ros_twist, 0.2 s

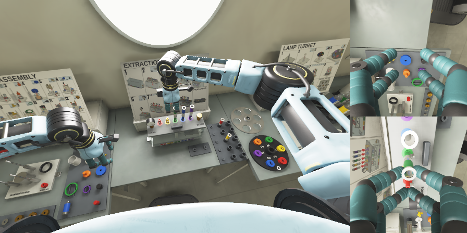R 498 -21 240, -4 0 -100, -99 -10 4, 7, tips 18 -11 129, 19 12 130, -19 4 128, -19 -5 128. L 317 244 220, 0 0 -100, -99 -12 0, 32, tips 19 24 131, 19 -24 131, -19 -24 131, -19 23 131. Base. Head -5 55. Camera 126 -5 718, 57 -5 -82, -9 -100 0

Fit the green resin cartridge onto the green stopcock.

right_twist: {linear: {x: 0.000, y: -0.005, z: -0.030}, angular: {x: 0.00, y: 0.00, z: 0.00}}
right_gripper: {position: 0.000}
right_thumb: {thumb_x: 0.000, thumb_y: 0.000, thumb_z: 0.000}
right_index: {index_x: 0.000, index_y: 0.000, index_z: 0.000}
right_middle: {middle_x: 0.000, middle_y: 0.000, middle_z: 0.000}
right_ring: {ring_x: 0.000, ring_y: 0.000, ring_z: 0.000}
left_twist: {linear: {x: 0.000, y: 0.000, z: 0.000}, angular: {x: 0.00, y: 0.00, z: 0.00}}
left_gripper: {position: 0.032}
left_thumb: {thumb_x: 0.000, thumb_y: 0.000, thumb_z: 0.000}
left_index: {index_x: 0.000, index_y: 0.000, index_z: 0.000}
left_middle: {middle_x: 0.000, middle_y: 0.000, middle_z: 0.000}
left_ring: {ring_x: 0.000, ring_y: 0.000, ring_z: 0.000}
cmd_vel: {linear: {x: 0.000, y: 0.000}, angular: {z: 0.00}}
head: {pan: 0.00, tilt: 0.00}
